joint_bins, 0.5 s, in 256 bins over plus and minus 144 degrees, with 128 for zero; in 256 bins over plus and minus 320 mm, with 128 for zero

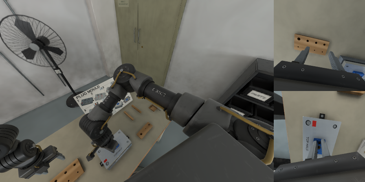R joints 89 -13 -118 107 -63 -9 -103, 338 34 103, 0 0 -100, 76 65 0, 14. L joints 96 45 -122 130 -65 -14 10, 379 300 147, 0 0 -100, 34 -94 0, 65. Torso joints 833. Base. Camera 124 -37 733, 65 -33 -69, -45 -89 0

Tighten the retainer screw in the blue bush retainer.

124 130 133 127 122 126 174 0 128 128 128 128 128 128 128 151 128 128 128 128
